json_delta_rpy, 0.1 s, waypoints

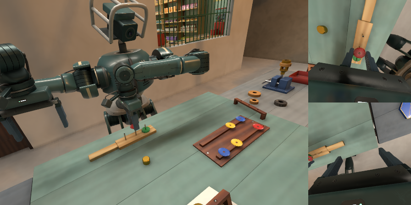R 358 -360 166, 1 0 -100, 0 -100 0, 110. L 348 -87 69, 0 1 -100, -99 -13 -1, 35. Base. Camera 833 -189 415, -82 33 -47, 42 90 -10

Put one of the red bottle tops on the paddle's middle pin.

{"right": {"position": {"x": 0.6, "y": 0.1, "z": -1.0}, "rotation": {"roll": 0.1, "pitch": 0.4, "yaw": 0.0}}, "left": {"position": {"x": 1.0, "y": -0.5, "z": -5.9}, "rotation": {"roll": 0.0, "pitch": 0.0, "yaw": -0.9}, "grip": 0.26}, "base": {"forward": -0.5, "left": -0.3, "turn_left": 0.0}}
